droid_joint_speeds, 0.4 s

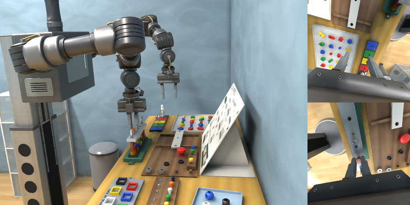R joints 100 6 -111 122 -68 -2 -66, 382 -66 125, 0 0 -100, 100 0 0, 14. L joints 112 37 -121 112 -67 9 -108, 493 279 181, 1 0 -100, -100 0 -1, 54. Torso joints 728. Base. Camera 687 -1191 502, -18 96 -23, 98 17 -6

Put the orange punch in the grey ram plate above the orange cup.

[-0.08, -0.01, -0.05, -0.05, 0.01, -0.08, -0.05, 1.00, 0.00, 0.00, 0.00, 0.00, 0.00, 0.00, 0.00, 0.51, 0.000, 0.000, 0.000, 0.000]
